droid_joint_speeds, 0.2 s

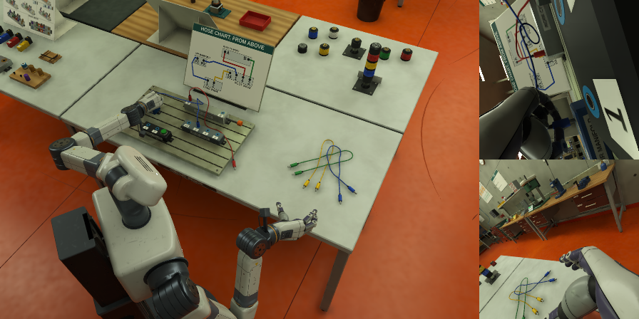R joints 21 9 -21 140 0 -88 95, 519 -83 235, 58 72 -38, 76 -65 -6, 96, tips 15 -12 123, 21 106 124, 4 106 125, -13 107 122, -28 104 102. L joints 113 130 -122 99 3 -19 1, 280 808 81, 10 91 -41, -99 10 -4, 1, tips 15 -35 106, 19 -57 107, 7 -46 63, -10 -43 56, -22 -42 51. Torso joints 631. Base. Camera 91 -665 1400, 24 57 -78, 90 -43 -4

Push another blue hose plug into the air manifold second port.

[0.00, 0.00, 0.00, 0.00, 0.00, 0.00, 0.00, 0.00, 0.000, 0.000, 0.000, 0.000, 0.000, 0.000, 0.000, 0.000, 0.000, 0.000, 0.000, 0.000, 0.000, 0.000, 0.000, 0.10, 0.05, -0.05, -0.05, -0.06, 0.08, 0.00, 1.00, 0.004, -0.026, -0.028, 0.007, 0.025, -0.027, 0.000, 0.005, 0.000, 0.000, 0.000, 0.000, 0.000, 0.000, 0.000, 0.000, 0.000, 0.000, 0.00]
